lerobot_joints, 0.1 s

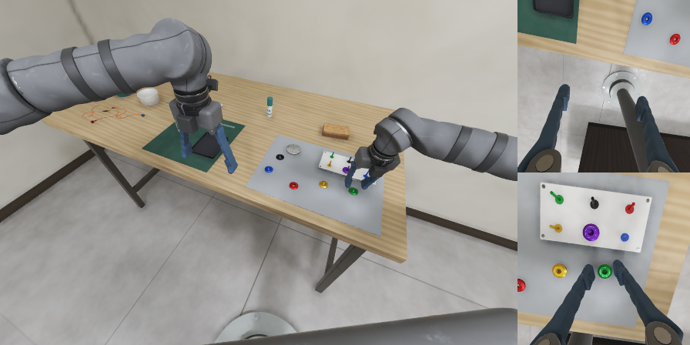R joints 79 71 -90 116 -135 93 -147, 484 -372 37, 18 -4 -98, -22 -97 0, 36. L joints 98 30 -87 104 138 -117 86, 484 84 190, 0 0 -100, -48 -88 0, 124. Camera 98 -8 562, 66 -7 -75, -10 -100 0
{"right_j1.pos": 79.5, "right_j2.pos": 70.7, "right_j3.pos": -89.7, "right_j4.pos": 116.3, "right_j5.pos": -134.6, "right_j6.pos": 92.9, "right_j7.pos": -147.2, "right_grip.pos": 29, "left_j1.pos": 98.2, "left_j2.pos": 29.7, "left_j3.pos": -86.7, "left_j4.pos": 104.3, "left_j5.pos": 138.1, "left_j6.pos": -117.2, "left_j7.pos": 85.6, "left_grip.pos": 100}

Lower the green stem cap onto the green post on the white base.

{"right_j1.pos": 78.5, "right_j2.pos": 70.5, "right_j3.pos": -89.9, "right_j4.pos": 116.1, "right_j5.pos": -134.9, "right_j6.pos": 91.8, "right_j7.pos": -146.5, "right_grip.pos": 24, "left_j1.pos": 98.2, "left_j2.pos": 29.7, "left_j3.pos": -86.7, "left_j4.pos": 104.3, "left_j5.pos": 138.1, "left_j6.pos": -117.2, "left_j7.pos": 85.6, "left_grip.pos": 100}
